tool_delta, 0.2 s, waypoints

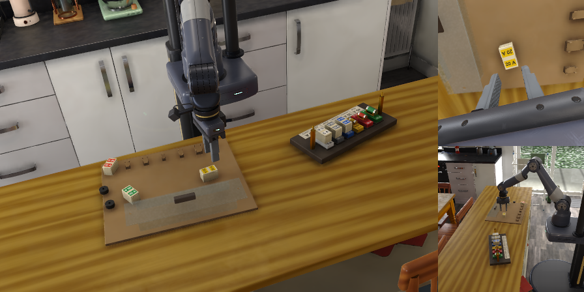R -87 732 992, -1 100 0, -41 0 91, 37. Base. Camera 823, -5 58 81, 100 9 0

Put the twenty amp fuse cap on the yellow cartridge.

R514501519500500502500 B500500500
